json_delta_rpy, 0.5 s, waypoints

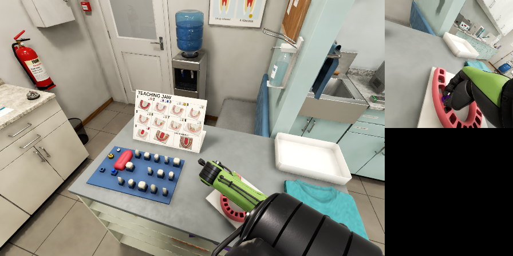R 309 -437 61, 1 1 -100, -33 -94 -1, 3, tips 13 37 125, 25 54 126, 5 55 126, -10 41 58. Base. Head -42 42. Camera 111 -55 781, 55 -50 -67, -67 -74 0

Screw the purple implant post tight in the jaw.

{"arm": {"position": {"x": 1.9, "y": -1.1, "z": 0.0}, "rotation": {"roll": -1.4, "pitch": -0.2, "yaw": -14.1}, "grip": 0.00, "thumb": {"thumb_x": 6.0, "thumb_y": 17.0, "thumb_z": -6.0}, "index": {"index_x": -2.2, "index_y": -7.1, "index_z": -2.5}, "middle": {"middle_x": 0.0, "middle_y": -6.6, "middle_z": -3.1}, "ring": {"ring_x": 0.0, "ring_y": 1.0, "ring_z": -2.0}}}
